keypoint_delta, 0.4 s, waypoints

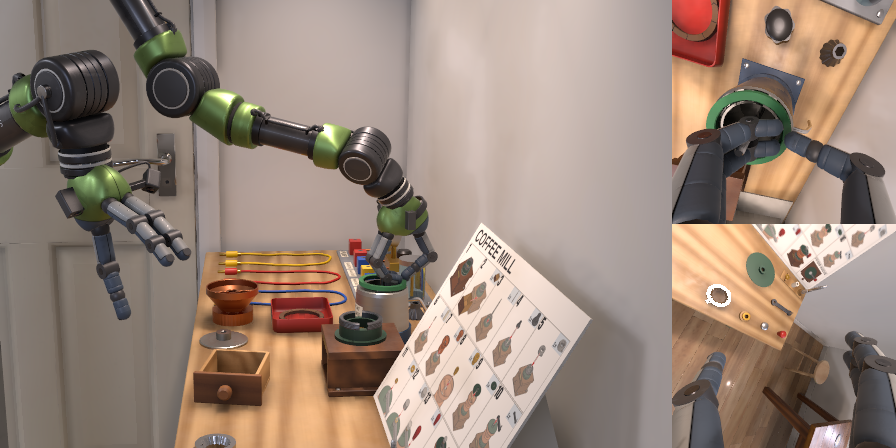R -215 296 991, 52 77 -37, 53 -63 -57, 126, tips 0 -75 146, 12 74 147, -12 74 147. L 117 449 1510, 0 100 0, 95 0 31, 2, tips 0 9 128, 12 -10 130, -12 -10 131. Base. Camera 551, 0 22 97, 100 -1 0

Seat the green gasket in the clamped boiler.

R500500500 L499500499507499504494499499t500504500i500496500m500496500 B500500500
